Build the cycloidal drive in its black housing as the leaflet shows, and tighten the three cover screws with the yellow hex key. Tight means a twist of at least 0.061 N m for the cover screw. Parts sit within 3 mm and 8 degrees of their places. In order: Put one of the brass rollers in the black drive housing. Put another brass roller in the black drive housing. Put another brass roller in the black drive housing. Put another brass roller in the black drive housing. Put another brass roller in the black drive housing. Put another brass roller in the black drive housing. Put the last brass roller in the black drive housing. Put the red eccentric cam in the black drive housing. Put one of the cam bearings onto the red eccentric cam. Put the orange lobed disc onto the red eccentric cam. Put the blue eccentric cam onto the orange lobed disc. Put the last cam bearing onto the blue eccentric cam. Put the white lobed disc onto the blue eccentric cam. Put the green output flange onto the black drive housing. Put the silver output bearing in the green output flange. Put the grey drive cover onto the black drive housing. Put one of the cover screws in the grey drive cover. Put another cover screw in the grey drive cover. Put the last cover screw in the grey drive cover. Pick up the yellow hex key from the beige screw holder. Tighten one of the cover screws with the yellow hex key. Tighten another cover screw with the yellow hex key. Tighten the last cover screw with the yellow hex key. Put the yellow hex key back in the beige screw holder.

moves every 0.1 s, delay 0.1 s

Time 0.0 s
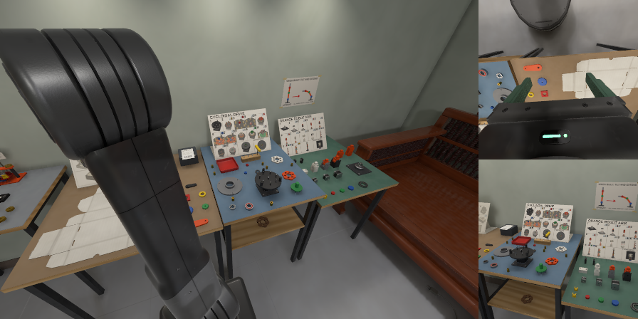C536 R421622356500600500405500467110e466513293

hold
B501498500
B504492500
R501500500 B507484500
B511475499
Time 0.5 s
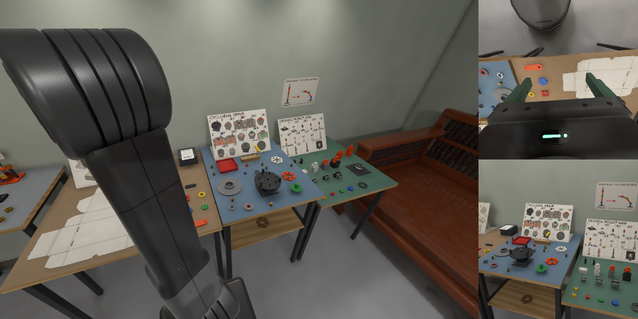C536 R421622356500600500405500467110e466513293

B514467499
B518461499
B521455499
B523449499
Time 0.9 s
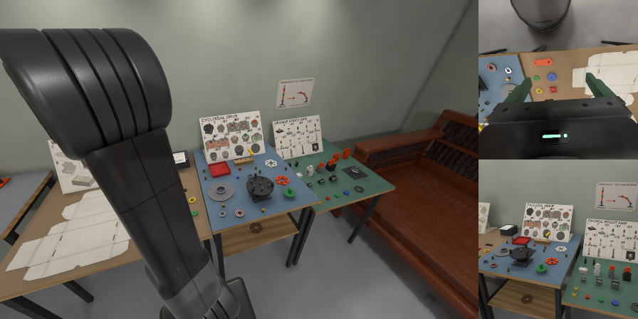C536 R421622356500600500405500467110e464513291

B525444499
B526441499
B528438499
B529436499
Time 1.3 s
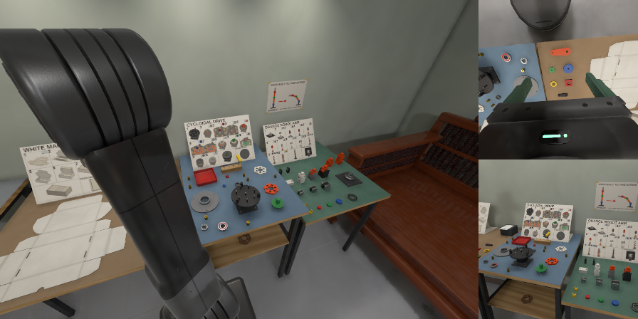C536 R421623356500600500405500467110e463513290

B529436499
B528436499
B527438498
B526441498
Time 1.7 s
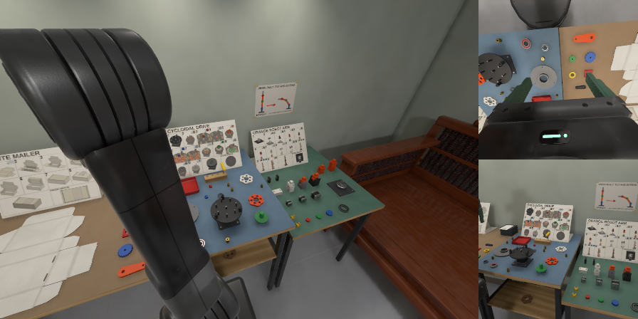C536 R421623356500600500405500467110e463513290

B525444499
B523449499
B521455499
B518461499
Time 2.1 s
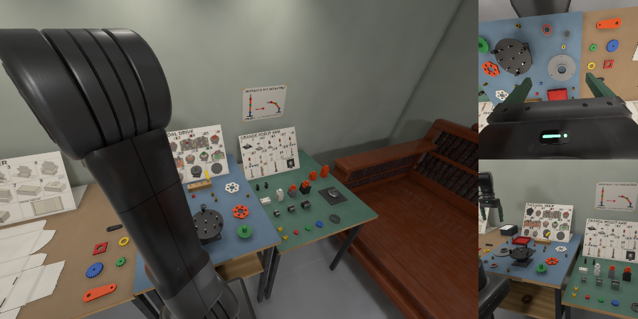C536 R421623356500600500405500467110e463513290

B514468500
B511475500
B508483500
B504491500
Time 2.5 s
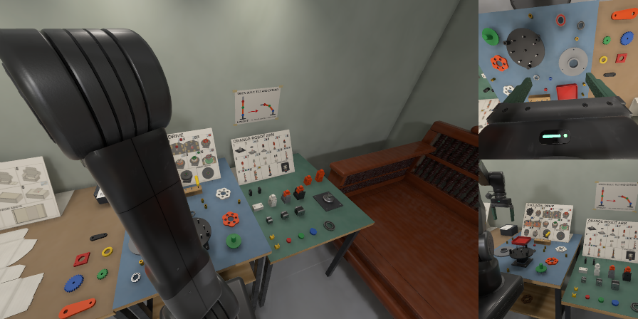C536 R421623356500600500405500467110e465513292

hold
hold
hold
hold
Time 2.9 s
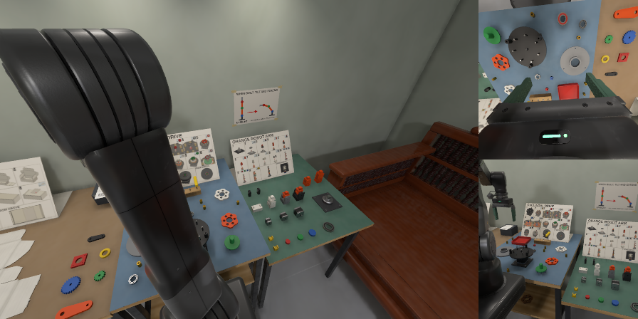C536 R421623356500600500405500467110e466513293

R500501500500500500460
R499506497500500500460
R496513493500500500460
R491524487
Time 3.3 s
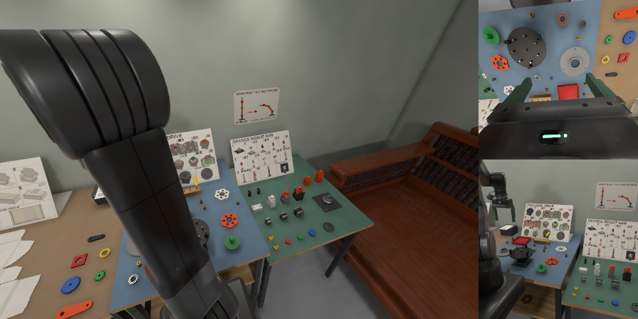C536 R420624355500600500405500468110e465513293

R488535482500500500460
R486541479500500500460
R485544478500500501460
R485544477500500501460
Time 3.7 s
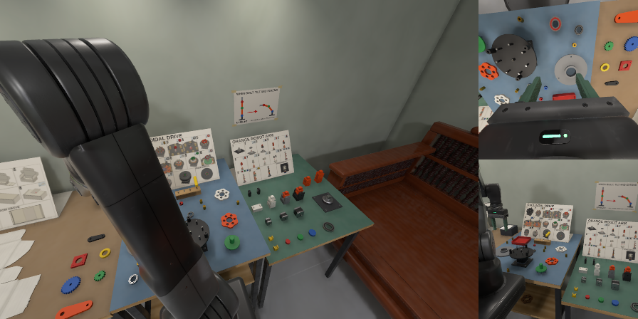C536 R415640347501600500405501468070e458515297

R486544477500500500460
R486544478
R486543479
R488541482
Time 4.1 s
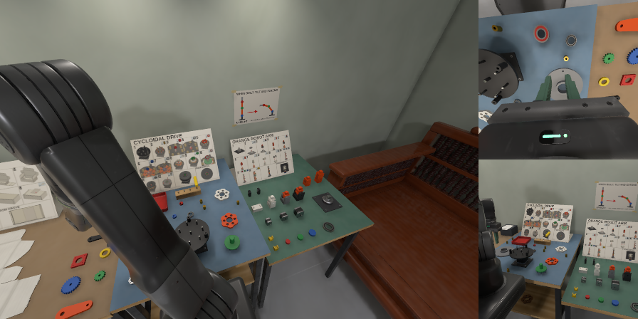C536 R408660338501600500405501468026e442521302

R492537487
R496528493
R499517497
R501507499
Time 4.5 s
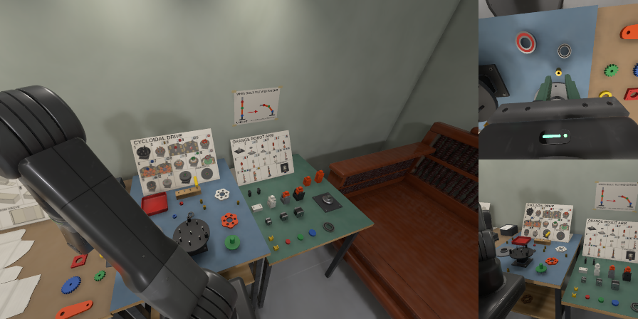C536 R405674333501600500405501468026e426529305

hold
hold
hold
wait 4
R501505500
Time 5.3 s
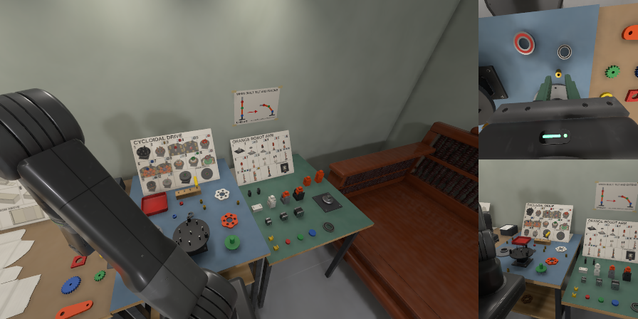C536 R405675333500600500405500468026e425530306

R501512499500500501500
R501515499
R501515500
R501511500
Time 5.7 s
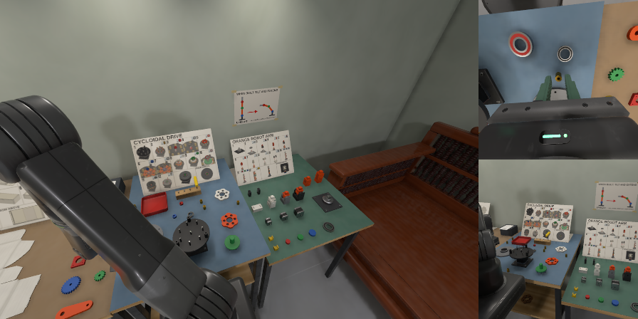C536 R405680333500600500405500468026e421533308

R501507500
R501503500
hold
hold
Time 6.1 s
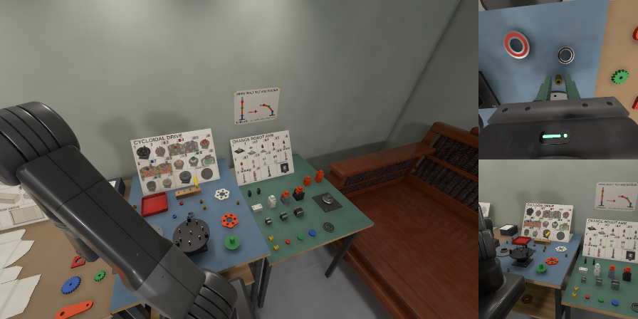C536 R405683333500600500405500468026e418536309

hold
R501500499500500500474
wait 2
R501499500
hold
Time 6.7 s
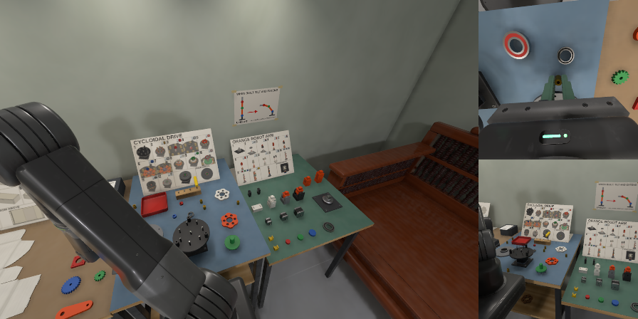C536 R405683333500600500405500468013e417536309

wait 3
R502493500
R504485502500501500500
R511476507500503500500
R519470514500505500500
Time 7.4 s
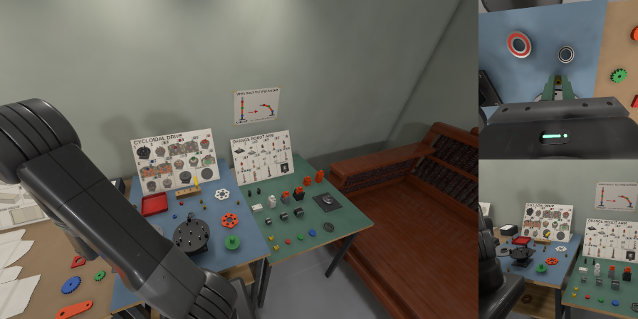C536 R406680333500600500405500468013e421534308

R527470520500506500500
R533473524500508500500
R535476527500509500500
R536476528500508500500
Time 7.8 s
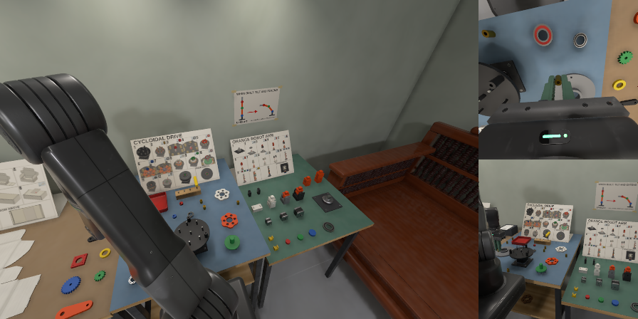C536 R416668341499600500403499477013e436525309

R536476527501508499500
R536477527501509499500
R536479527500509499500
R535483527500508499500
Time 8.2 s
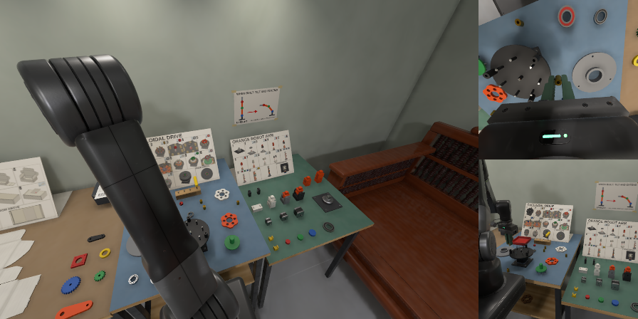C536 R431658353499600500401499490013e451520310

R531493524501507499500
R524502519501506499500
R514508511
R506510504500502500500
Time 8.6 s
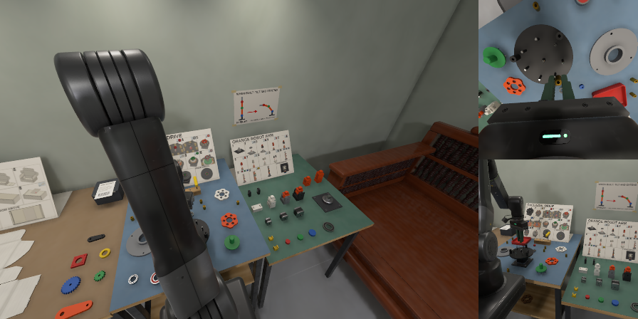C536 R444654362500600500400500501013e458519313

R502507500
hold
R500500500
hold
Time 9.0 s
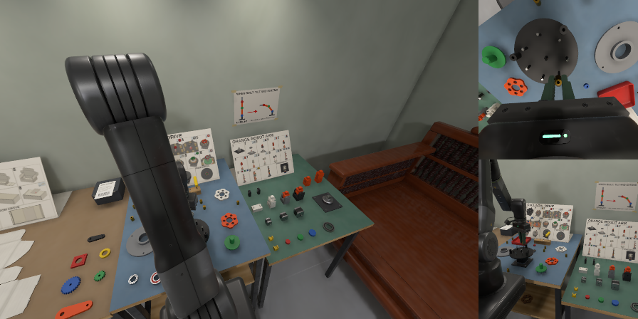C536 R446657364500600500400500502013e457520316

hold
hold
R500500499
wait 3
R500501499
R499503499501499500500
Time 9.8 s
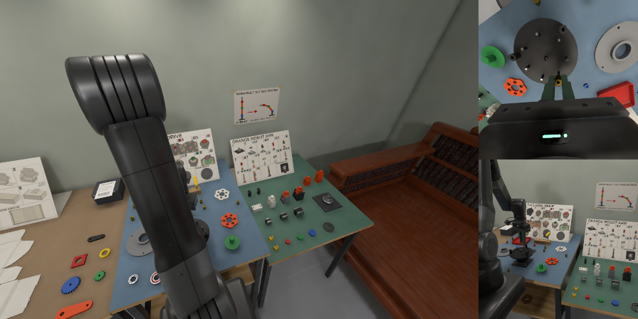C536 R446657364500600500400500502013e457520316

R499504499
R500504499
R500505499
R501505499
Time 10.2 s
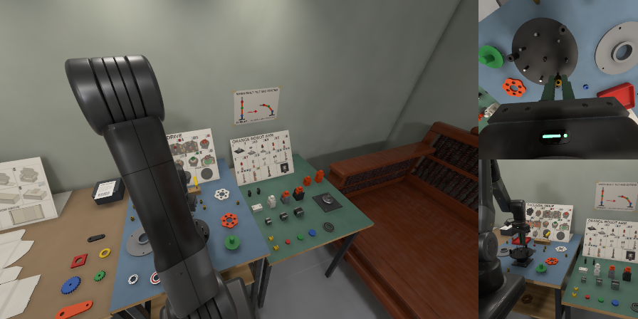C536 R445659363500600500400500502013e456521317

R501505499
R500505499
R500505499
R500505499
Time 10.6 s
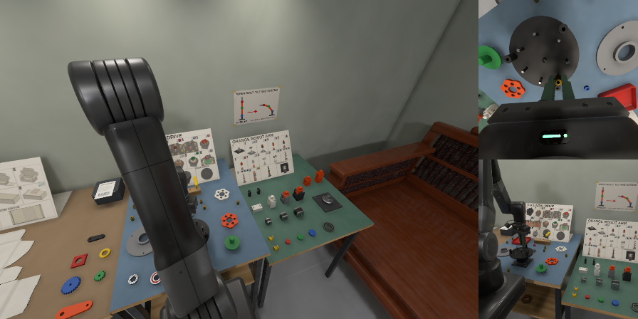C536 R445662364500600501400500502013e454522319

R500505500
R500504500
R500504499
R500505499
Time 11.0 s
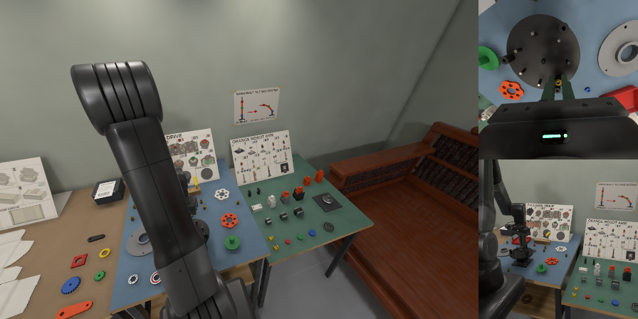C536 R445664364500600500400500502013e453523321

R500504499
hold
hold
R500500499500500500513
hold
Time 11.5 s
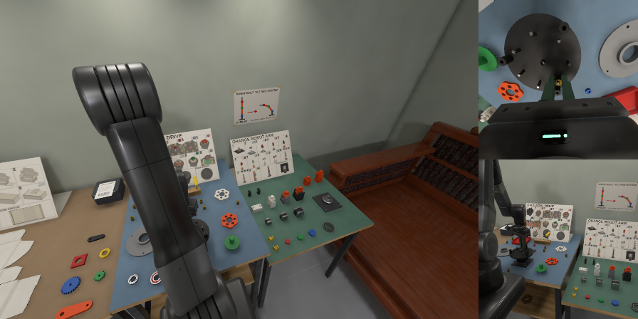C536 R445665364500600501400500502013e452524322

hold
hold
hold
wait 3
R500492500
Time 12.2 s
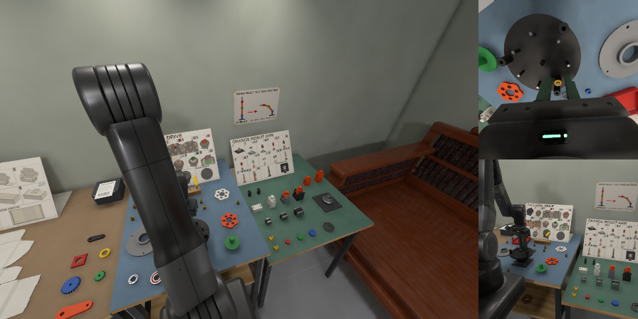C536 R445665363500600501400500502026e452524322

R501484502
R502479509501498500500
R503479519502496500500
R505490534504493500500
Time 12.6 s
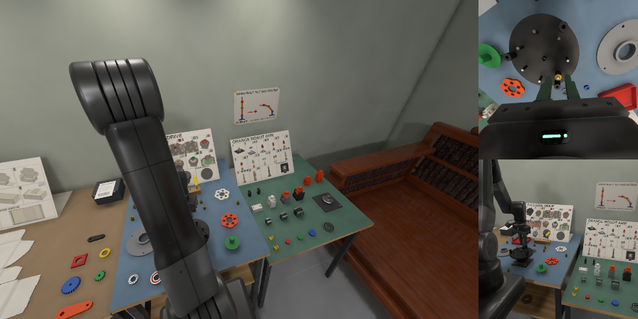C536 R445660365500600501400500500026e455521319

R506503546506490500500
R507513551507489501500
R507517551507489501500
R507518551507489501500
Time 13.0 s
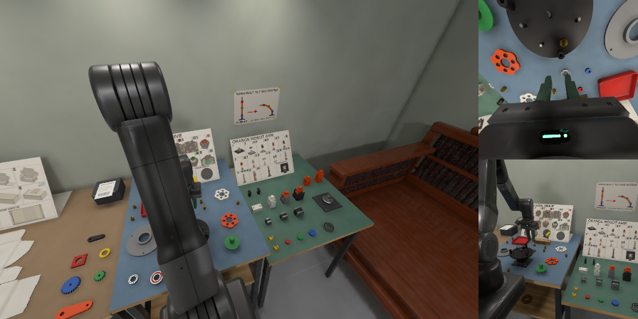C536 R448660383499600508401500487026e456525327

R506519549507489501500
R505521543506490501500
R504524533505492501500
R503521519504496501500
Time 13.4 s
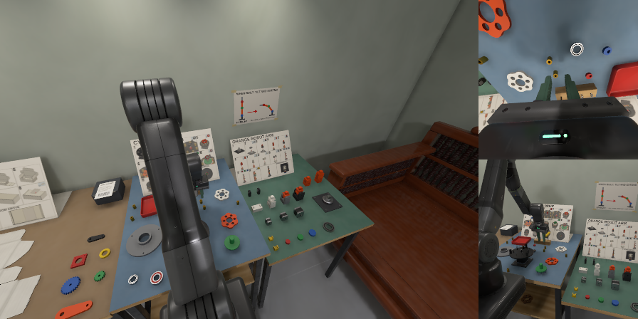C536 R451668404495599516404500472026e456534342

R501515507
R500507501
R500502500
hold
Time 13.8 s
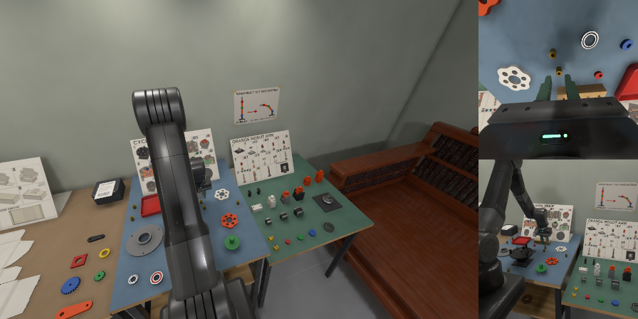C536 R451675409494598519405500468026e455539348

R500499499500499500500
hold
hold
R499506500
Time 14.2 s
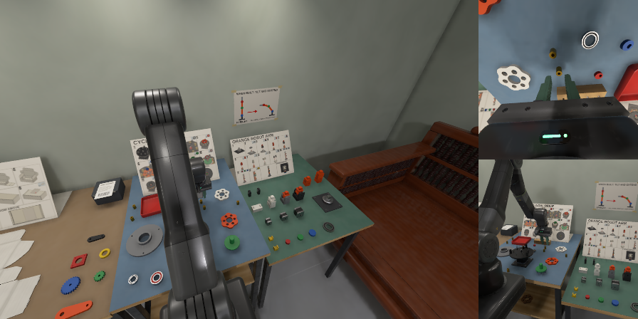C536 R451675409494598519405500467026e455539348

R498512500
R499516500501501501500
R500515499
R500511498500500500500
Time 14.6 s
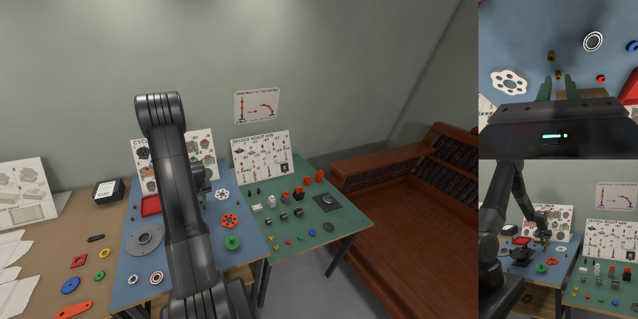C536 R451681410493598520405500468026e454542351

R500507499
R500503500
hold
hold
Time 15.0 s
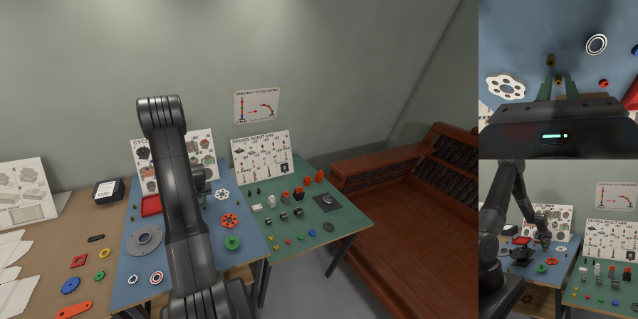C536 R451684410493598520405500468026e453545353

R500499499500500500474
hold
hold
R501500499
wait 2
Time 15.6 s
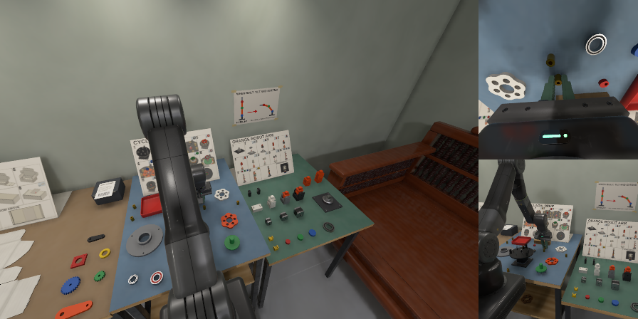C536 R451684410493598520405500468013e453545354

hold
R500493498
R501485496
R503475487
R506470476
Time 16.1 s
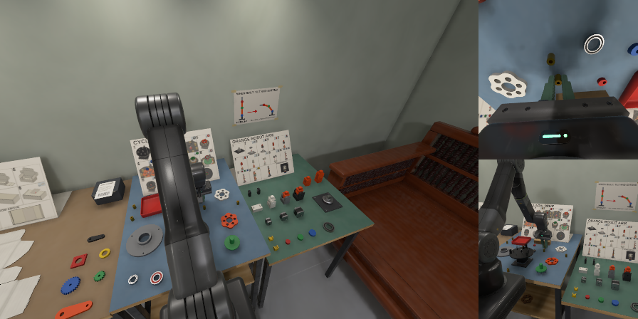C536 R451681409493598520405500468013e454543351

R508470465
R510474458
R510476456
R510477456
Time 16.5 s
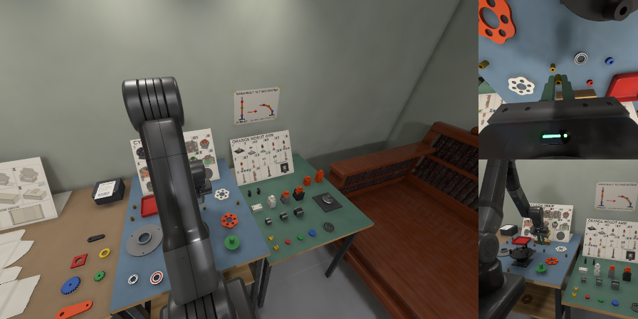C536 R454669395493598520405500468013e458531338

R511477455
R511478455
R511479455
R510482456
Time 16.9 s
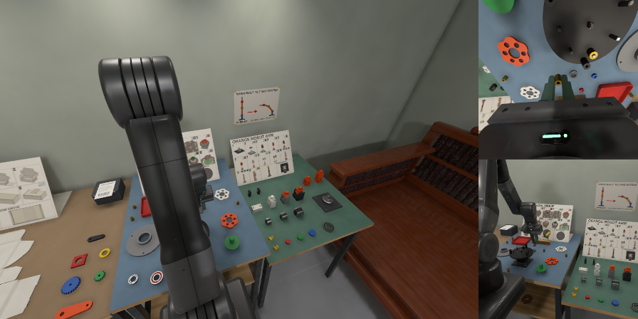C536 R458659376493598520405500468013e463520320

R509491461
R507501470
R504508483
R502510493
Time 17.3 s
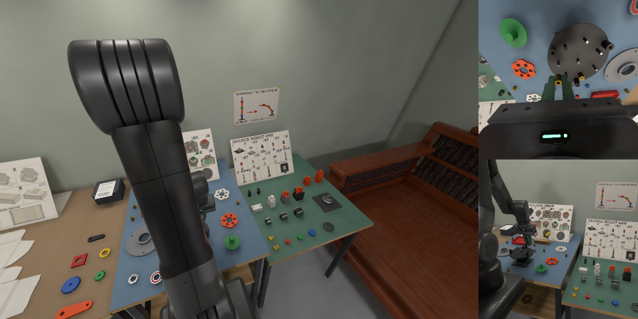C536 R462655360493598520405500468013e467515306

R501507497
hold
R500500500
hold
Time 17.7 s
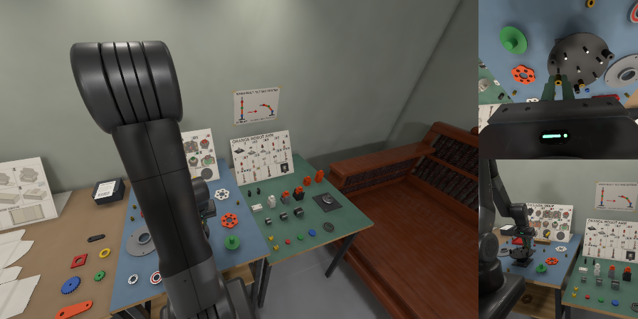C536 R463658358493598520405500468013e466516308

hold
R499502500
R499504501
R499505501
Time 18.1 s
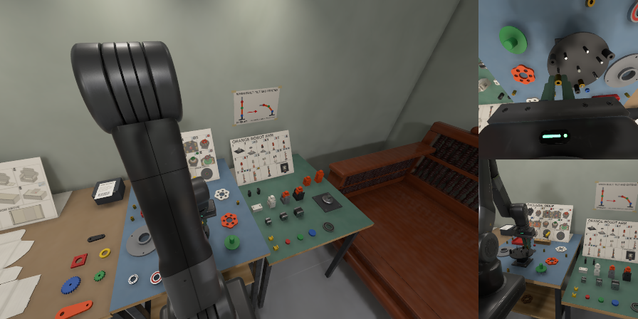C536 R462658358493598520405500468013e466516309

R500505500
R500505499
R500505500
R500506500
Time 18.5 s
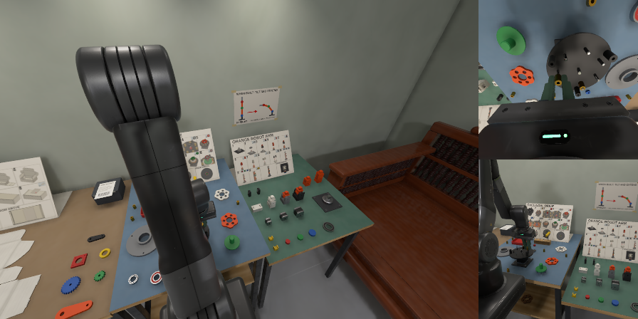C536 R462660358493598520405500468013e464517312

R500505500
R500505500
R501505500
R501506501
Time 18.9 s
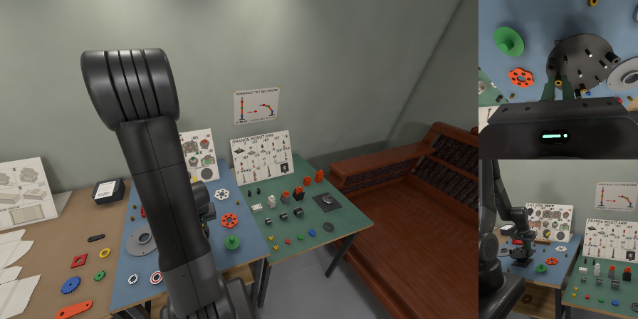C536 R462663358493598520405500468013e463519315

R500505501
R500505501
R501505500
hold
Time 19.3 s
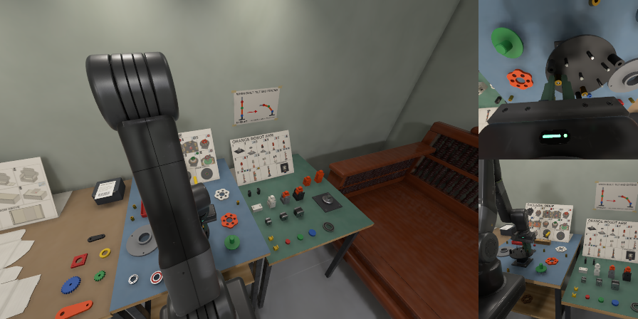C536 R462665359493598520405500468013e462520319

R500500500
hold
hold
hold
